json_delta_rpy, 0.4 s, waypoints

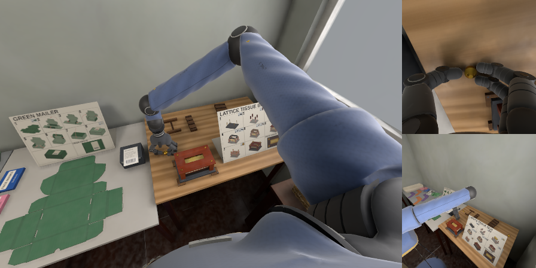R 693 3 832, -1 0 -100, -24 -97 0, 26, tips 0 -25 158, 15 23 160, -15 23 160. Base. Head -19 48. Camera 132 -30 1588, 63 -22 -75, -33 -94 0

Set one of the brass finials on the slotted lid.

{"arm": {"position": {"x": -0.1, "y": -0.4, "z": -2.1}, "grip": 0.09, "thumb": {"thumb_x": 0.0, "thumb_y": 5.0, "thumb_z": 0.8}, "index": {"index_x": 0.0, "index_y": -7.5, "index_z": 0.8}, "middle": {"middle_x": 0.0, "middle_y": -7.6, "middle_z": 0.7}}}
